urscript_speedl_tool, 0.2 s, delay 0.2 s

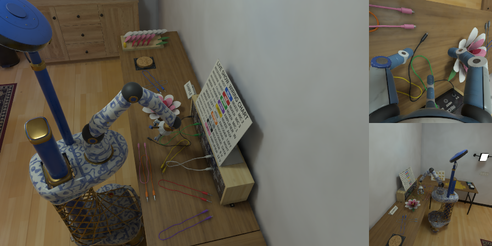R -86 1311 1117, -36 83 43, 39 -28 87, 80, tips 0 -48 147, 42 24 147, -42 24 147. Base. Camera 1430, 4 74 67, 100 -5 0

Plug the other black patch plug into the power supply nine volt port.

speedl(in_tool([-0.002, -0.029, 0.127, 0.10, 0.07, -0.19]), a=5)
rq_move(111)
set_thumb([0.000, 0.000, 0.000])
set_index([0.000, 0.000, 0.000])
set_middle([0.000, 0.000, 0.000])
set_base([0.000, 0.000, 0.00])
